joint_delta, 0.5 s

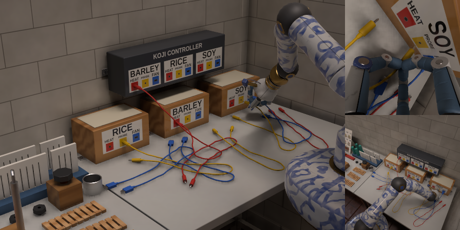R joints 10 58 -30 89 107 34 -47, 672 -283 844, 66 -8 -74, 27 -90 34, 1, tips 0 -9 133, 5 3 130, -8 6 133. Torso joints 533. Base. Camera -500 1107 1548, 70 -60 -38, -65 -76 -1

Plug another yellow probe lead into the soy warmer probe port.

R510504504494518516476499t500509494i492496494m509493492
